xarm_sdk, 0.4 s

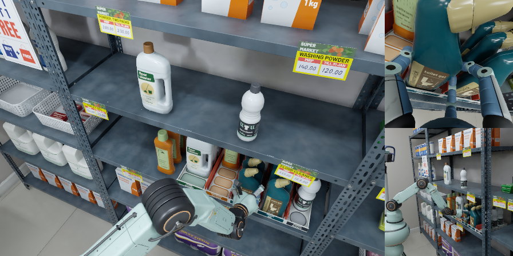R 645 -338 116, 93 -12 -34, -12 -99 3, 72, tips 0 -78 145, 18 20 148, -17 20 147. Base. Camera -40 -375 1071, 66 30 -69, 41 -91 0
arm.set_servo_cartesian([644.9, -337.7, 115.9, 174.4, -70.1, -1.6])
arm.set_gripper_position(431)
arm.move_thumb(0.0, -78.4, 145.5)
arm.move_index(18.3, 20.3, 147.5)
arm.move_middle(-17.0, 20.0, 147.2)
base.move(0.0, 0.0, 0.0)

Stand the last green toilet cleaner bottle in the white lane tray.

arm.set_servo_cartesian([644.8, -337.3, 115.5, 173.7, -69.9, -0.9])
arm.set_gripper_position(653)
arm.move_thumb(0.0, -93.4, 141.3)
arm.move_index(37.5, 28.6, 147.1)
arm.move_middle(-37.6, 29.1, 146.7)
